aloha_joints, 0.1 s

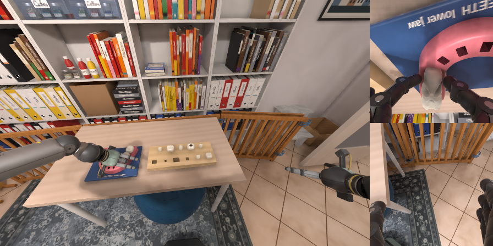R joints 21 134 -75 139 8 -16 -166, 356 -529 962, 67 -14 -73, -15 -99 5, 126, tips 0 -75 145, 23 74 147, 0 74 147, -23 74 147. L joints 80 67 -101 107 -45 -17 14, 560 324 809, 40 -15 -90, 32 95 -2, 28, tips 0 25 145, 23 -87 140, 0 -21 147, -23 -87 140. Torso joints 701. Base. Camera 137 -6 1441, 75 -5 -66, -7 -100 0
[1.389, 1.174, -1.771, 1.869, -0.791, -0.289, 0.246, 0.22, 0.000, 0.025, 0.145, 0.023, -0.087, 0.140, 0.000, -0.021, 0.147, -0.023, -0.087, 0.140, 0.375, 2.345, -1.302, 2.433, 0.145, -0.273, -2.894, 1.00, 0.000, -0.075, 0.145, 0.023, 0.074, 0.147, 0.000, 0.074, 0.147, -0.023, 0.074, 0.147, 0.701, 0.000, 0.000, 0.000]

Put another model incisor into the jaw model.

[1.403, 1.183, -1.760, 1.883, -0.817, -0.284, 0.258, 0.37, 0.000, 0.034, 0.145, 0.023, -0.097, 0.134, 0.000, -0.030, 0.147, -0.023, -0.099, 0.132, 0.375, 2.345, -1.302, 2.433, 0.145, -0.274, -2.894, 1.00, 0.000, -0.075, 0.145, 0.023, 0.074, 0.147, 0.000, 0.074, 0.147, -0.023, 0.074, 0.147, 0.701, 0.000, 0.000, 0.000]
